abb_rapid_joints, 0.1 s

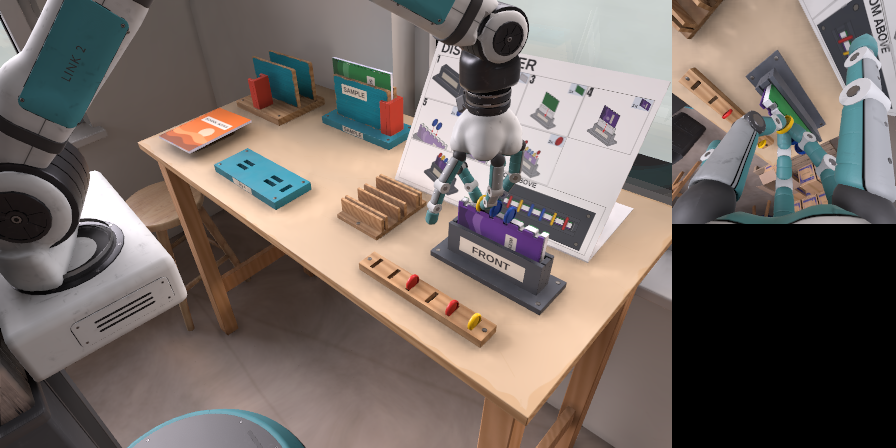R joints 24 35 88 -3 56 64, 607 -252 936, 0 -5 -100, 7 -100 5, 7, tips 0 -10 146, 100 -32 140, 7 10 147, -7 10 147, -90 -29 144. Torso joints 641. Camera 70 -624 1395, 44 65 -61, 78 -62 -10
MoveAbsJ [23.7,35.0,87.8,-3.1,55.9,63.8], vmax, fine, tool0;
g_MoveTo 6.5;
Set_thumb [0.0,-9.6,146.1];
Set_index [100.5,-32.4,139.6];
Set_middle [7.1,10.1,147.2];
Set_ring [-6.7,9.8,146.8];
Set_little [-90.0,-29.0,144.3];
Set_torso [641.2];

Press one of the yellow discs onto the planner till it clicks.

MoveAbsJ [23.6,34.7,87.9,-3.0,56.1,63.8], vmax, fine, tool0;
g_MoveTo 9.6;
Set_thumb [0.0,-11.6,145.1];
Set_index [100.3,-32.4,140.1];
Set_middle [8.1,12.1,146.2];
Set_ring [-8.7,11.7,145.8];
Set_little [-89.9,-28.9,144.6];
